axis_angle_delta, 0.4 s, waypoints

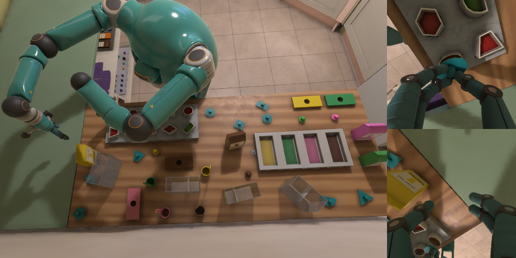R 594 -112 999, 3 1 -100, 7 -100 0, 59, tips 0 -38 146, 12 37 147, -12 37 147. L 383 -55 953, 0 0 -100, 97 22 0, 5, tips 0 13 145, 12 -13 147, -12 -5 145. Base. Camera 433 573 1841, -24 -27 -93, -64 77 -6

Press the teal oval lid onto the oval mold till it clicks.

right position: 0.0 0.0 0.0; gripper: 6.0; thumb: 0.0 0.0 0.0; index: 0.0 0.0 0.0; middle: 0.0 0.0 0.0
left position: -0.2 0.0 -1.3; rotation: 0.23 0.94 -0.27 1.9; gripper: 0.0; thumb: 0.0 -0.3 -0.1; index: 0.0 0.5 -0.2; middle: 0.0 0.0 0.0
base: 0.0 0.0 0.0
